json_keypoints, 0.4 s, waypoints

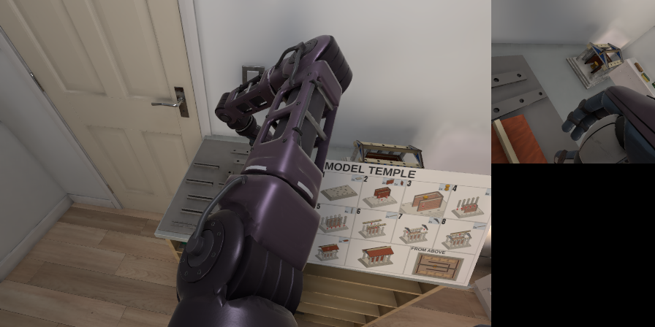R 54 -623 168, 0 1 -100, -96 -30 -1, 19, tips 12 23 105, 20 55 105, 5 55 106, -8 34 55, -18 33 50. Base. Head -85 44. Camera 56 -86 627, 6 -72 -69, -100 -9 0
{"arm": {"points": [53.9, -624.6, 287.8, 73.1, -617.0, 167.9, 35.5, -628.6, 167.6], "thumb": [12.1, 23.4, 104.8], "index": [20.2, 55.4, 105.2], "middle": [4.9, 55.3, 105.7], "ring": [-8.3, 33.9, 55.4], "little": [-18.1, 32.9, 49.7]}, "base": [0.0, 0.0, 0.000], "head": [-1.482, 0.760]}

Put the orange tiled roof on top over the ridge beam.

{"arm": {"points": [71.0, -599.7, 185.1, 89.8, -601.6, 65.0, 50.5, -596.4, 65.3], "thumb": [13.1, 25.4, 103.8], "index": [20.2, 56.0, 106.0], "middle": [4.9, 54.3, 104.7], "ring": [-8.4, 33.9, 55.5], "little": [-17.9, 32.9, 49.7]}, "base": [-0.1, 0.0, 0.000], "head": [-1.480, 0.761]}
